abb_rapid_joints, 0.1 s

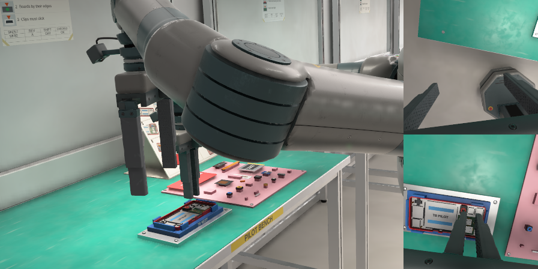R joints 88 29 -85 99 89 -94 89, 613 -114 59, 0 0 -100, -33 -94 0, 16. L joints 110 55 -85 109 -71 106 -123, 529 322 246, 0 0 -100, 0 -100 0, 128. Torso joints 596. Camera 233 1052 476, 27 -94 -22, -96 -27 -7
T_ROB_R: MoveAbsJ [88.0,29.1,-84.6,98.7,88.9,-94.3,88.9], vmax, fine, tool0;
T_ROB_R: g_MoveTo 16.2;
T_ROB_L: MoveAbsJ [110.4,55.1,-85.0,108.9,-71.4,106.4,-122.9], vmax, fine, tool0;
T_ROB_L: g_MoveTo 128.0;
Set_torso [595.7];

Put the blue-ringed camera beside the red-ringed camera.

T_ROB_R: MoveAbsJ [88.0,37.1,-83.6,106.3,90.1,-95.2,88.7], vmax, fine, tool0;
